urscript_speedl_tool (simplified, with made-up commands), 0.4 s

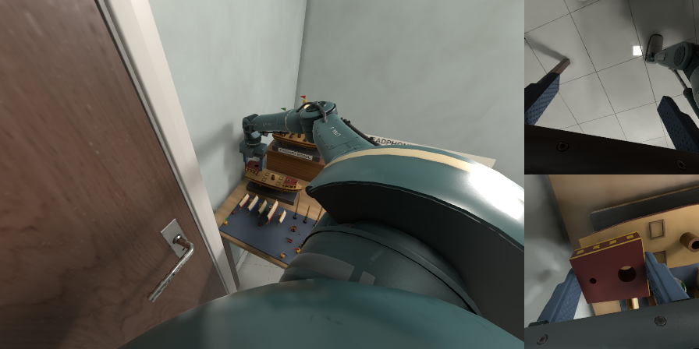R -37 503 628, 0 100 0, 91 0 -40, 65. L -315 550 -375, 0 100 -2, 66 1 75, 110. Base. Head -49 41. Camera 626, 0 66 75, 100 0 0

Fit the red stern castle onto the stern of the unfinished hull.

right: speedl(in_tool([0.001, -0.001, 0.023, 0.00, 0.00, 0.00]), a=5)
right: rq_move(117)
left: speedl(in_tool([0.000, 0.000, 0.000, 0.00, 0.00, 0.00]), a=5)
left: rq_move(0)
set_base([0.000, 0.000, 0.000])
set_head([0.00, 0.00])
